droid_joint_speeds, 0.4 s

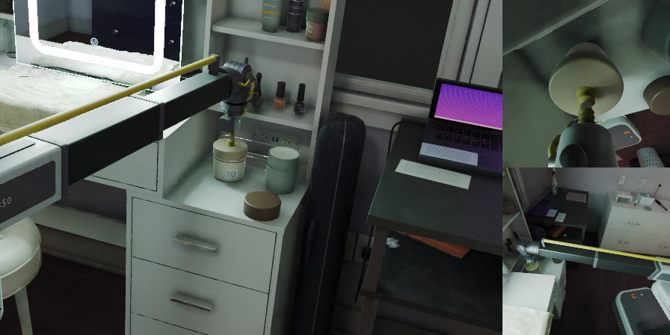R joints -70 87 277 282 0 -87 3, 409 973 92, 0 1 -100, 92 -40 0, 0. Torso joints 427. Camera 541 -624 811, -4 90 -44, 99 9 9

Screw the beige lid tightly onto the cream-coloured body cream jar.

[0.00, -0.01, 0.000, 0.000, -0.01, 0.02, 1.49, 1.00, -0.001]
